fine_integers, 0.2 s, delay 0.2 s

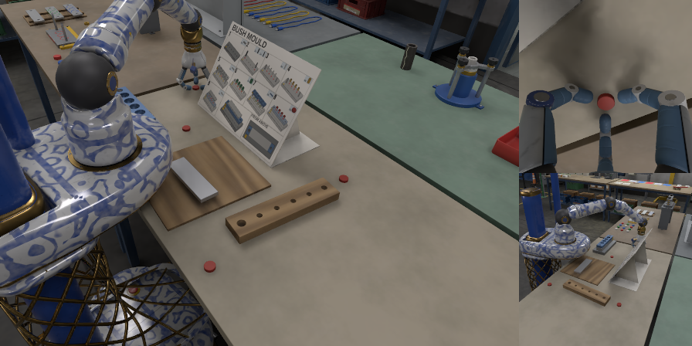R 585 327 5, 1 1 -100, -33 94 1, 39, tips 0 -28 132, 24 14 133, -24 13 132. Base. Camera -237 -722 707, 58 50 -64, 68 -73 3
58505,32664,540,-5219,30905,99,3892,0,-2780,13241,2365,1357,13253,-2379,1344,13234,0,0,0

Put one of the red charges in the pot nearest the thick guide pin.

58478,32683,580,-5217,30900,102,2907,0,-2180,13241,1965,1157,13253,-1979,1144,13233,0,-4,0
